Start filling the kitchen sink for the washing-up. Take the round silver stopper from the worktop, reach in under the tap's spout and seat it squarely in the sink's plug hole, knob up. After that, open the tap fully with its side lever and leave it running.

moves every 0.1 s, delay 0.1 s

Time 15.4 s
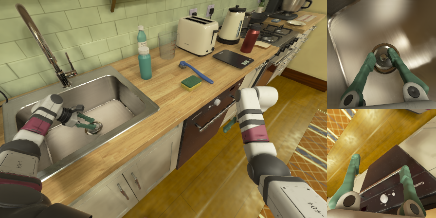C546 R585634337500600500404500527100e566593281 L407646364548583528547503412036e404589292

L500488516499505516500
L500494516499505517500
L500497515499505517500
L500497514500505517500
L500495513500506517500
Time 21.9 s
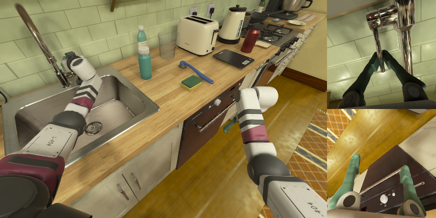C547 R585635337500600500404500527100e566593280 L386581409432516571428500431002e430584312

L512508482
L510508485
L508506487
L507505488
L508506487
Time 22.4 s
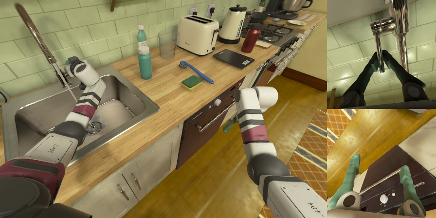C547 R585635336500600499404500527100e567593279 L390584404432516571428500431001e430591306

L508507487
hold
hold
hold
hold
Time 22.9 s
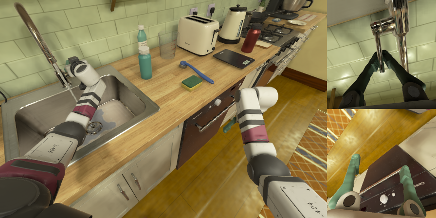C547 R585635336500600499404500527100e567593279 L390584404432516571428501431001e430591306

hold
L507506488
L505504492
L502502496498500499530
L502502497
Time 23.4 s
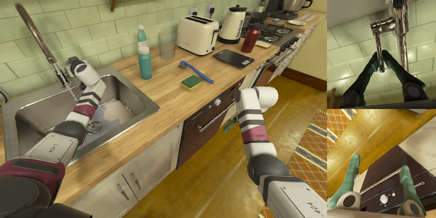C546 R585635337500600500404500527100e566593280 L389584406432516571428500431001e429590308

hold
hold
hold
R500500500 L500500501
hold
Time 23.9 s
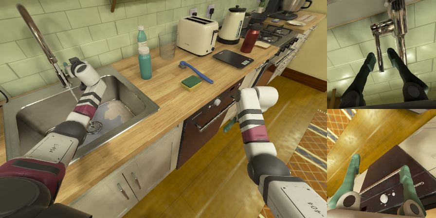C546 R585634337500600500404500527100e566593280 L389585405432517571428500431036e430591308

L500499500
L501499498500499500500
R500500500 L507497494500497500500
L517494491500494500500
L529492492500491500500
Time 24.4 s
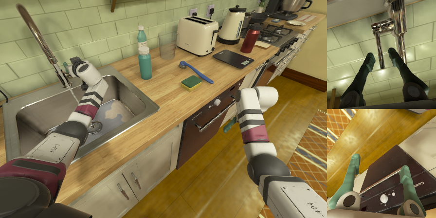C546 R585634337500600500404500527100e566593280 L392584404430517569430500428036e431591309

L539491496500490500540
L540492501500491500540
L544492508501494500540
L539494510500496501500
R503502500 L525497508500497501500
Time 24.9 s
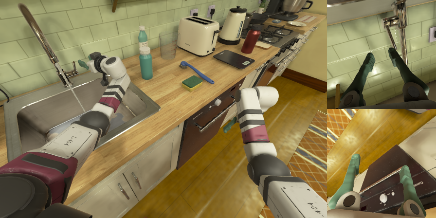C546 R585634337500600500404500527100e566593281 L411580404420517557442500419039e447587315

R497499501
R494498501 L495500499
R495499501 L495501498
R499500501 L499500499
hold
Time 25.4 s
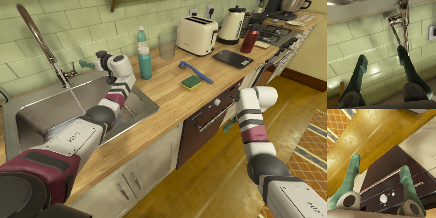C546 R585634337500600500404500527100e566593281 L414580405418517555444500417080e452583317

hold
hold
hold
hold
hold
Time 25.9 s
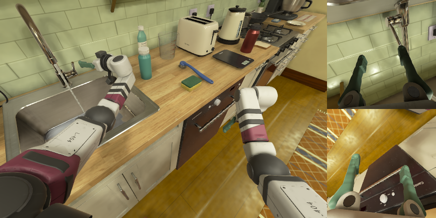C546 R585634337500600500404500527100e566593281 L414580405418517555444500417080e452583317

L504500502
L504500502
hold
hold
L500500500
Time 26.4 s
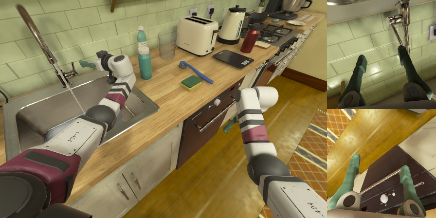C546 R585634337500600500404500527100e566593280 L415580405418517555444500417080e453582317

hold
hold
hold
hold
hold
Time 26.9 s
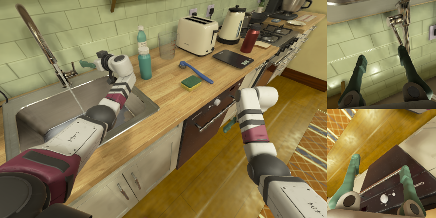C546 R585634337500600500404500527100e566593280 L415580405418517555444500417080e453582317

hold
hold
hold
hold
hold
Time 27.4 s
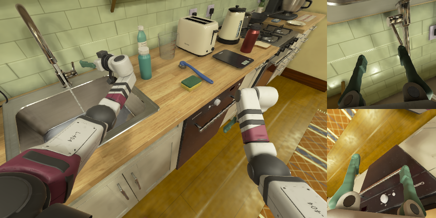C546 R585634337500600500404500527100e566593280 L415580405418517555444500417080e453582317

hold
hold
hold
hold
hold
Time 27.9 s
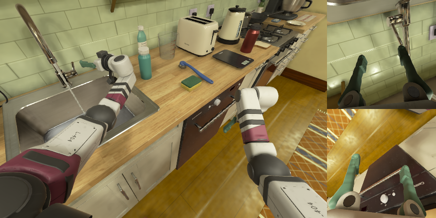C546 R585634337500600500404500527100e566593280 L415580405418517555444500417080e453582317

done
